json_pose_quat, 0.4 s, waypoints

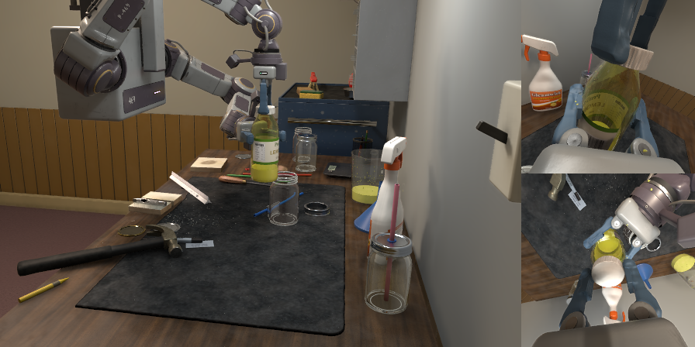R 400 -82 323, -1 0 -100, 1 100 0, 41. L 402 -85 252, 56 -83 1, -83 -56 0, 67. Base. Camera 570 -1164 483, -16 95 -28, 99 17 1
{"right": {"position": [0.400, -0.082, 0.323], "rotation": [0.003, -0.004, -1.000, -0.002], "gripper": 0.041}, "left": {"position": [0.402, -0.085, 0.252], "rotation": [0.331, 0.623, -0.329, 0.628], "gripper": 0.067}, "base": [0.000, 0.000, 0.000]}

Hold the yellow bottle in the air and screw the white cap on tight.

{"right": {"position": [0.399, -0.084, 0.322], "rotation": [-0.002, -0.437, -0.899, 0.001], "gripper": 0.031}, "left": {"position": [0.401, -0.084, 0.252], "rotation": [0.283, 0.646, -0.284, 0.649], "gripper": 0.058}}
